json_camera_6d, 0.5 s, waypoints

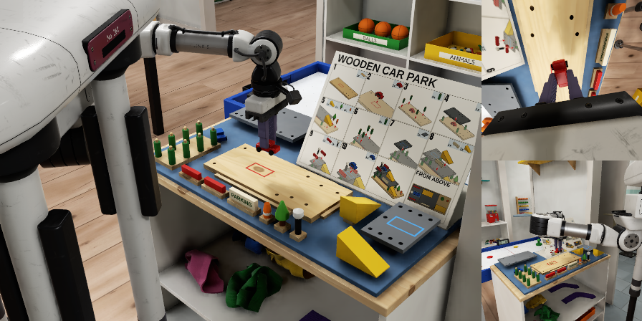R 64 -47 1362, 4 87 49, -57 42 -71, 21. Base. Camera 757, -4 -87 -49
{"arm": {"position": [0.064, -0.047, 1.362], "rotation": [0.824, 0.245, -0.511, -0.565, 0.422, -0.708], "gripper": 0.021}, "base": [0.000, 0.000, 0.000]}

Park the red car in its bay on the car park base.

{"arm": {"position": [0.046, -0.030, 1.421], "rotation": [0.691, 0.330, -0.643, -0.721, 0.368, -0.587], "gripper": 0.000}, "base": [0.000, 0.000, 0.000]}
